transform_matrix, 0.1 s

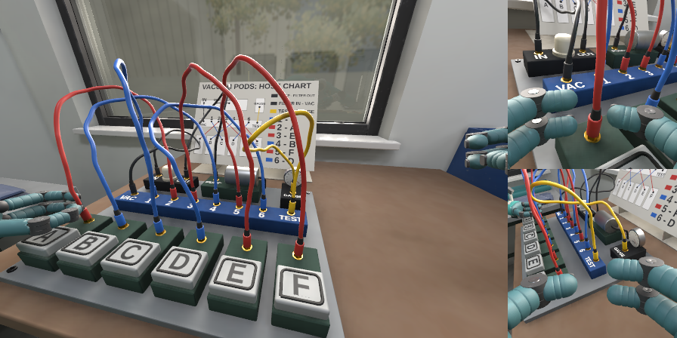R 375 -238 192, 50 81 -30, 83 -55 -9, 22, tips 0 -20 130, 12 19 131, -12 19 131. L 458 312 71, 72 -67 -19, -66 -74 11, 22, tips 0 20 130, 12 -19 131, -12 -19 131. Base. Head 0 23. Camera 201 0 252, 92 0 -39, 0 -100 0
right matrix: 0.238 0.832 0.502 0.375 0.203 -0.548 0.812 -0.238 0.950 -0.091 -0.299 0.192; gripper: 0.022; thumb: 0.000 -0.020 0.130; index: 0.012 0.019 0.131; middle: -0.012 0.019 0.131
left matrix: 0.211 -0.662 0.719 0.458 -0.049 -0.742 -0.668 0.312 0.976 0.106 -0.190 0.071; gripper: 0.022; thumb: 0.000 0.020 0.130; index: 0.012 -0.019 0.131; middle: -0.012 -0.019 0.131
base: 0.000 0.000 0.000
head: 0.000 0.402

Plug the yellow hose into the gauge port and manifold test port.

right matrix: 0.238 0.833 0.500 0.375 0.203 -0.546 0.813 -0.238 0.950 -0.092 -0.299 0.192
left matrix: 0.212 -0.662 0.719 0.453 -0.049 -0.742 -0.668 0.317 0.976 0.106 -0.190 0.072; index: 0.012 -0.020 0.131
